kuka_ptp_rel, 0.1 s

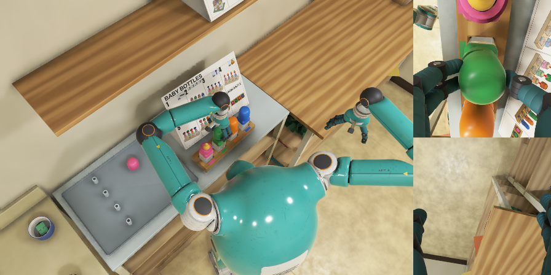R joints 84 146 -58 135 128 -95 -26, 150 -429 281, 0 0 -100, 75 66 0, 126, tips 0 -75 146, 12 74 147, -12 74 147. L joints 99 40 -73 104 -81 89 110, 385 16 153, -2 -1 -100, 91 42 -2, 42, tips 0 31 145, 12 -28 146, -12 -29 146. Torso joints 486. Base. Camera -305 346 1453, 46 -18 -87, -34 -94 2

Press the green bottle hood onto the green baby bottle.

L: PTP_REL {A1 -0.22, A2 -0.08, A3 -0.16, A4 -0.03, A5 -0.24, A6 -0.18, A7 -0.04}
L: GRIP(27.1)
